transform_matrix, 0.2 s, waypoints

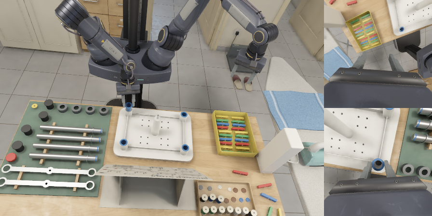R 348 11 113, 32 8 -95, 24 -97 0, 37. L 358 501 381, 0 0 -100, -44 -90 0, 66. Base. Camera 1086 65 1061, -61 10 -79, 0 99 13
right matrix: 0.919 0.236 0.315 0.348 0.223 -0.972 0.076 0.011 0.324 0.001 -0.946 0.113; gripper: 0.037
left matrix: 0.898 -0.440 0.001 0.358 -0.440 -0.898 -0.004 0.501 0.003 0.003 -1.000 0.381; gripper: 0.066
base: 0.000 0.000 0.000

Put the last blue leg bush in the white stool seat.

right matrix: 0.898 0.236 0.372 0.344 0.221 -0.972 0.083 0.010 0.381 0.007 -0.925 0.110; gripper: 0.022
left matrix: 0.898 -0.440 0.001 0.358 -0.440 -0.898 -0.003 0.501 0.002 0.002 -1.000 0.381
